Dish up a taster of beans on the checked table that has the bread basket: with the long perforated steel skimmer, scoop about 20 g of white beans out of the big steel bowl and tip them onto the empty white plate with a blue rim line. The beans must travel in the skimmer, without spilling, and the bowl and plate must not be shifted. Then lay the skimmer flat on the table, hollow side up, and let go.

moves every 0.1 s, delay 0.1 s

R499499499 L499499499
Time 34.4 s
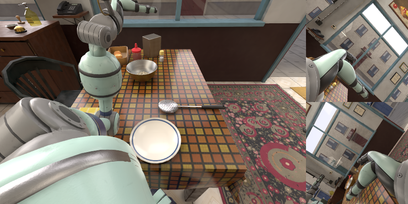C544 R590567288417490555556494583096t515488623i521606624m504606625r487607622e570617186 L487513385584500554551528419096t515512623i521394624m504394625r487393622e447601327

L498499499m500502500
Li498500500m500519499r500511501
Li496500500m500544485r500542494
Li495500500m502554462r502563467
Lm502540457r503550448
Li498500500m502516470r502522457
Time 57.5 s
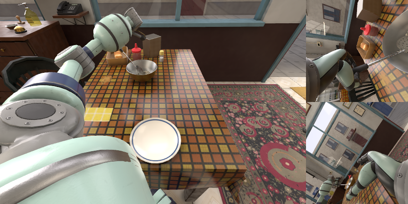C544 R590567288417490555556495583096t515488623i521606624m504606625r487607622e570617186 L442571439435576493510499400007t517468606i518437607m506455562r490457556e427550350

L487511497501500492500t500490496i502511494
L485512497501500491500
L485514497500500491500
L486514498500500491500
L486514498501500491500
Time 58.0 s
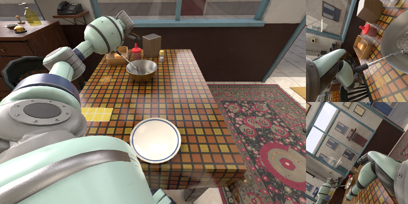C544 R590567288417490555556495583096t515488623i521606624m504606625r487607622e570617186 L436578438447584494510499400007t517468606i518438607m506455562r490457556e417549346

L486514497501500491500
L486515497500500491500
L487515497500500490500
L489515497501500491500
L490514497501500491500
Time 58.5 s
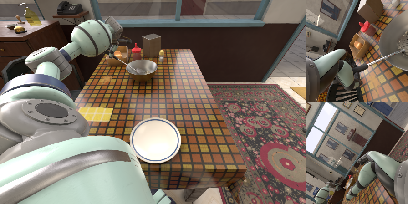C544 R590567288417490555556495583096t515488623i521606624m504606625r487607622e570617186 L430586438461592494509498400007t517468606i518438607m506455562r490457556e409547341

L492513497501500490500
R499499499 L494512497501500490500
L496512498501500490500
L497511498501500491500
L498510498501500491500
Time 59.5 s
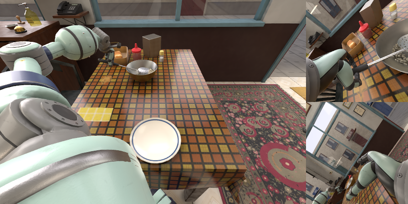C544 R590567288417490555556495583096t515488623i521606624m504606625r487607622e570617186 L430598438493600497509498400007t516468606i518438607m506455562r490457556e401540336

L499507497501500488500
L496506497501500489500
L495505497501500489500t502490496i502510495
L492503496501500490500
L488503496501500491500
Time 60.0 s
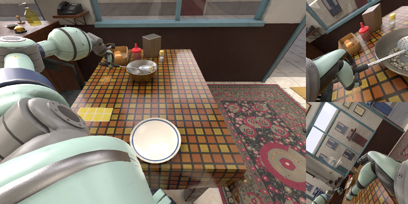C544 R590567288417490555556495583096t515488623i521606624m504606625r487607622e570617186 L430601437515599499509498400007t517468606i518438607m506455562r490457556e398536334

L487503496501500490500
L487505496501500489500
L488506496501500488500
L490506496501501487500
L493504496500501488500
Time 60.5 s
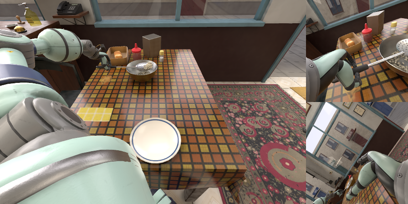C544 R590567288417490555556495583096t515488623i521606624m504606625r487607622e570617186 L425604437532595501508498400007t517469606i518438607m506455562r490457556e397533333

L495501496500500490500
L496499496501500493500
L497497497501500496500
hold
hold
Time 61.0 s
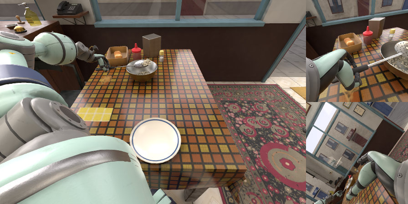C544 R590567288417490555556495583096t515488623i521606624m504606625r487607622e570617186 L424604437544590501508498400007t517469607i518438607m506455562r490457556e397534333

L498499496500500499500
hold
hold
hold
hold
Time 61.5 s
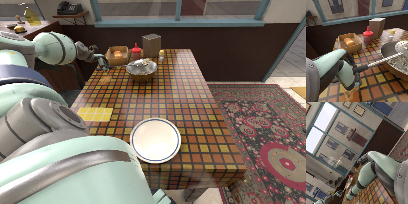C544 R590567288417490555556495583096t515488623i521606624m504606625r487607622e570617186 L424604437544590501508497400007t517469607i518438607m506455562r490457556e397534333

hold
hold
hold
hold
hold
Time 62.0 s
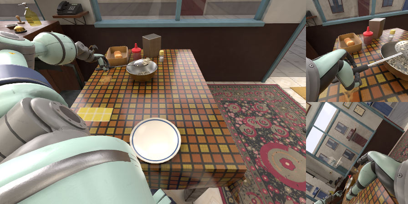C544 R590567288417490555556495583096t515488623i521606624m504606625r487607622e570617186 L424604437544590501508497400007t517469607i518438607m506455562r490457556e397534333

L498495496500501502500
L497490496499501505500
L495482496499500509500
L494476496499500513500
L495470497499500515500e502501502
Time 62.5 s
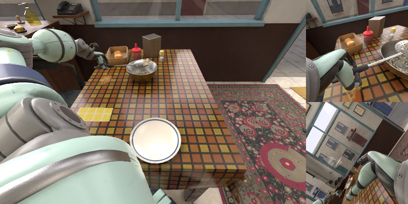C544 R590567288417490555556495583096t515488623i521606624m504606625r487607622e570617186 L422598437532595499508497400007t517469607i518438607m506455562r490457556e397530332

L497470496498500517500e503508503
L500470497499500517500
L502472497499501517500
L505472497499501518500
L506473497499500518500
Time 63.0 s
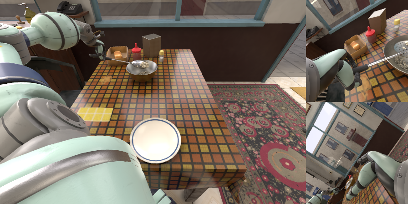C544 R590567288417490555556495583096t515488623i521606624m504606625r487607622e570617186 L422583437500600496509496400007t517469607i518438607m506455562r490457556e397531333

L508474498499500517500
L511476498499500515500
L511481497500500511500
L509486497500500507500
L504493497500501504500
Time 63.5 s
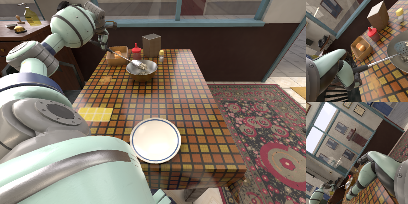C544 R590567288417490555556495583096t515488623i521606624m504606625r487607622e570617186 L426572437477597495511497401007t517469607i518438607m506455562r490457556e406544340

L500498497500501501500
L498501497
Lt502489495
hold
hold
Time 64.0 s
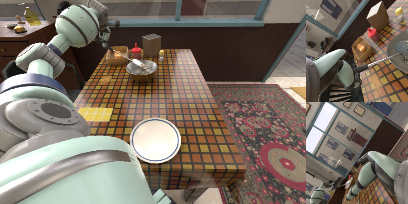C544 R590567288417490555556495583096t515488623i521606624m504606625r487607622e570617186 L427571437475597495510497401007t518469607i518438607m506455562r490457556e407545341

hold
L498502496
hold
hold
L497500497
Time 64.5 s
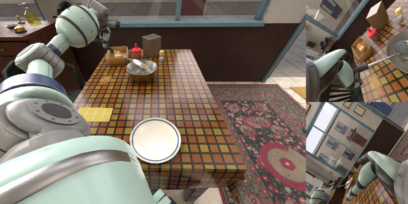C544 R590567288417490555556495583096t515488623i521606624m504606625r487607622e570617186 L427571437475597495510497401007t518469607i518438607m506455562r490457556e407545340

hold
L498499497500500500500
L499496497500500502500
L500492497500500506500
L501488498500501510500
L502486498499501513500
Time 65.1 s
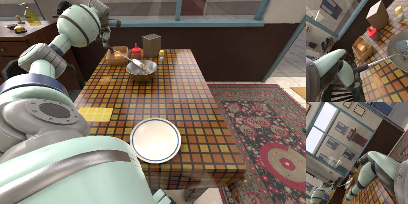C544 R590567288417490555556495583096t515488623i521606624m504606625r487607622e570617186 L427569437469595494510497401007t518469607i518438607m506455562r490457556e410546342

L504485498499501514500
L504486498499501514500
L503488498499500514500
L501492498500500512500
L500496498500500509500
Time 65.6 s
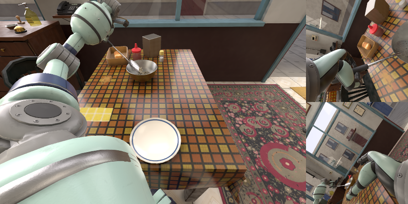C544 R590567288417490555556495583096t515488623i521606624m504606625r487607622e570617186 L429561437444583493509498400007t518469607i518438607m506455562r490457556e419547347

L497500498500500506500
L496505498499500504500
L496508498500500503500
L498510498500500502500
L500510498500500501500
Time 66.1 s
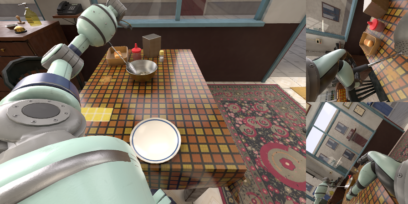C544 R590567288417490555556495583096t515488623i521606624m504606625r487607622e570617186 L428563437438578493509498400007t518469607i518438607m506455562r490457556e419548347

L503512498500500501500
L506512498500500501500
L507510499500500501500
L508507499500500501500
L509505499
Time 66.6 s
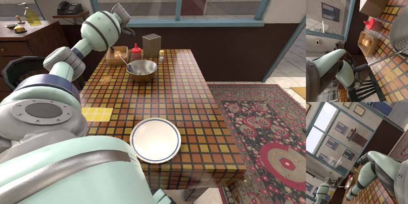C544 R590567288417490555556495583096t515488623i521606624m504606625r487607622e570617186 L431569438435576492509498400007t518469606i518438607m506455562r490457556e421551347

L511503498500500501500
L513502498
L513501499
L514501500
L512502499
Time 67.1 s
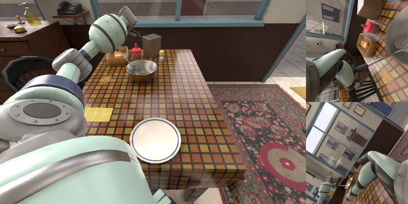C544 R590567288417490555556495583096t515488623i521606624m504606625r487607622e570617186 L438570438435575492510498400007t518469606i518438607m506455562r490457556e427552349

L509503499500500499500
L503505498500500497500
L498507498500500495500
L492510498501500494500
L487512498501500492500
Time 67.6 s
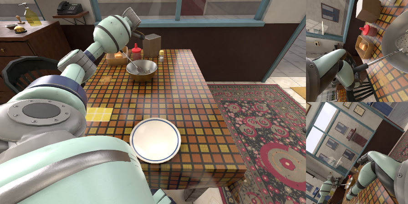C544 R590567288417490555556495583096t515488623i521606624m504606625r487607622e570617186 L441572438438578492509498400007t518469606i518438607m506455562r490457556e426553349

L484513497500500491500
L484514497500500491500
L485514497501500491500
L486514497501500491500
L486515496501500491500
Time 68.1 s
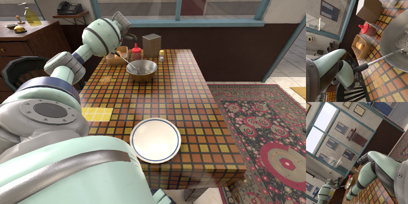C544 R590567288417490555556495583096t515488623i521606624m504606625r487607622e570617186 L434581438452588494509498400007t518469606i518438607m506455562r490457556e416553345

L486516496500499491500
L487516496500499491500
L488515497501500491500
L490515496501500490500
L491514496501500490500
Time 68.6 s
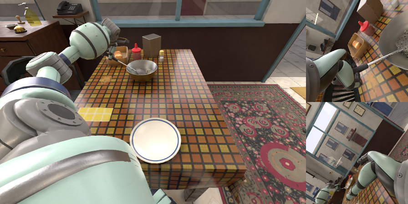C544 R590567288417490555556495583096t515488623i521606624m504606625r487607622e570617186 L429588437466594494509497400007t518469606i518438607m506455562r490457556e408550340

L493513496501500490500e498501499
L495512496501500491500e499501499
L496510496500500491500
L497509496500500491500
L498509496501500492500
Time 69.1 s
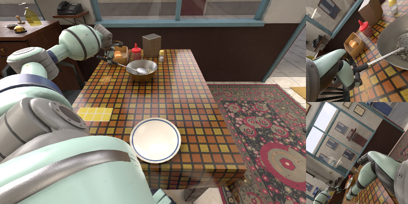C544 R590567288417490555556495583096t515488623i521606624m504606625r487607622e570617186 L428595437482598495508496400007t518469606i518438607m506455562r490457556e403545337

L498509496501499492500
L498507495501499491500
L499507495501500490500
L498507495501500489500
L497507494501500489500
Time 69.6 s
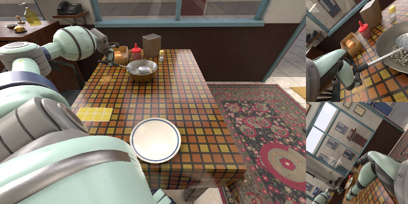C544 R590567288417490555556495583096t515488623i521606624m504606625r487607622e570617186 L430599437499600497508497400007t518469606i518438607m506455562r490457556e400540336

L495505493501500489500
L494504493500500489500
L492503493500501489500
L489504492500501490500
L487503493501500490500e501499501
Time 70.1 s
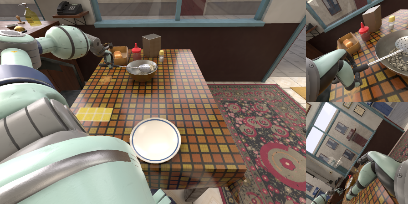C544 R590567288417490555556495583096t515488623i521606624m504606625r487607622e570617186 L428602437520598498507496400007t518469606i518438607m506455562r490457556e399532335

L487504493501500488500
L489507493501500487500
L492511494501500485500
L493512494501500484500
L496509494501500485500
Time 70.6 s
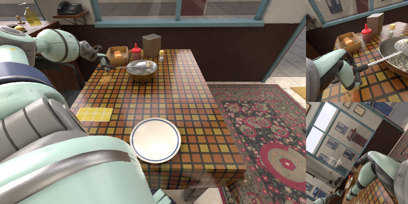C544 R590567288417490555556495583096t515488623i521606624m504606625r487607622e570617186 L425606437540592500507497400007t518469606i518438607m506455562r490457556e398534334

L497503494501500490500t500489495i501509496
L497494494
L497487494500500502500
L496481495500501507500
L496481495500501509500
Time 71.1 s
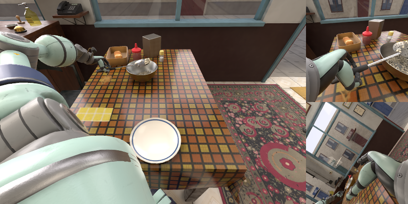C544 R590567288417490555556495583096t515488623i521606624m504606625r487607622e570617186 L425605437548588500507497400007t518469607i518437608m506455562r490457556e398533334

L497485495500500507500
L498490495500500504500
hold
hold
hold
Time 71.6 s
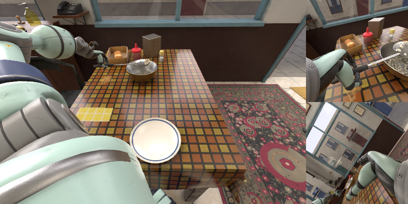C544 R590567288417490555556495583096t515488623i521606624m504606625r487607622e570617186 L423600437539592500507497400007t518469607i518437608m506455562r490457556e398529333

hold
hold
L501498493500502499500
L504497490500504499500
L508495487500507499500
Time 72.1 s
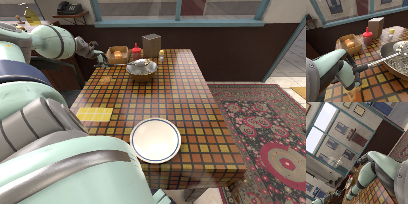C544 R590567288417490555556495583096t515488623i521606624m504606625r487607622e570617186 L424600436539592499505497400007t518469607i518437608m506455562r490457556e398528333

L513493485501509499500
L518491482501512499500
L521490480501515500500
L525490477500517500500
L528489476500519499500e503501502
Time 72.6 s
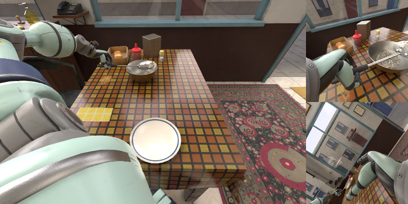C544 R590567288417490555556495583096t515488623i521606624m504606625r487607622e570617186 L434596429538592492484498401007t518468607i518437608m506455562r490457556e396524331

L529489475501520499500e503503503
L529491474501520499500
L529492474500519499500
L529494475500519499500
L530498474500520499500
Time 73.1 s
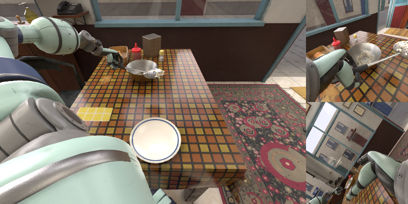C544 R590566288417490555556495583096t515488623i521606624m504606625r487607622e570617186 L450592417533592480451499413007t518468607i518437608m506455562r490457556e396523330

L530500474500520499500
L529501474500520499500
L529502474500520498500
L529504474500519498500
L529506474500519499500
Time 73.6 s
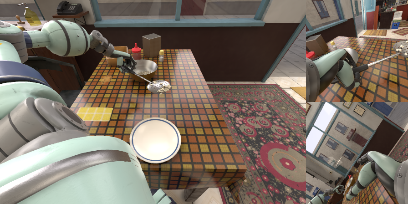C544 R590566288417490555556495583096t515488623i521606624m504606625r487607622e570617186 L466593404526592470424500436007t518468607i518437608m506455562r490457556e397530333

L529508474500520499500
L529510474500519499500
L529512474500519498500
L529514475500519498500
L530516476500519499500
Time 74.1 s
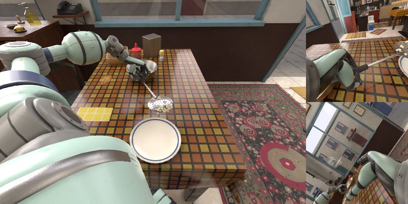C544 R590566288417490555556495583096t515488623i521606624m504606625r487607622e570617186 L484599391513592463405502470007t518468607i518437608m506455562r490457556e403547338

L530515477501519499500
L527512479502517499500
L523508481504515499500
L519501484507512500500
L514494488510509500500
